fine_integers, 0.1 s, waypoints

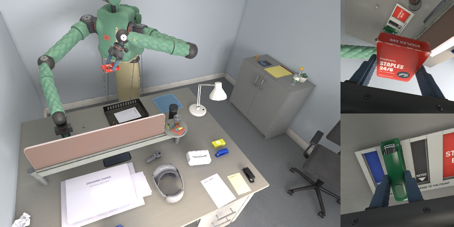R 967 -44 97, 1 1 -100, -60 80 0, 27. L 683 235 600, 43 -31 -85, 59 81 0, 70. Base. Camera 1824 839 1345, -73 -11 -68, -22 97 7
96694,-4375,9703,-9831,29754,121,2683,68339,23479,60013,8087,24701,-2287,7006,0,0,0

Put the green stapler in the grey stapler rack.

97562,-3671,9203,-9830,29759,116,1834,68390,23529,60092,8167,24574,-2420,6474,27,-31,-1
